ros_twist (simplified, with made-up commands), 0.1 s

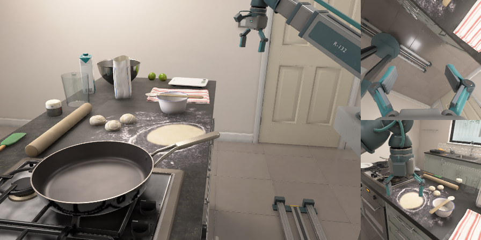R 461 -288 1193, 8 -1 -100, 63 -77 5, 96. Base. Camera 575 968 1376, 13 -92 -37, -99 -14 1

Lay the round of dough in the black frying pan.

twist: {linear: {x: 0.019, y: 0.012, z: -0.010}, angular: {x: 0.00, y: 0.00, z: 0.28}}
gripper: {position: 0.096}
cmd_vel: {linear: {x: 0.000, y: 0.000}, angular: {z: 0.00}}
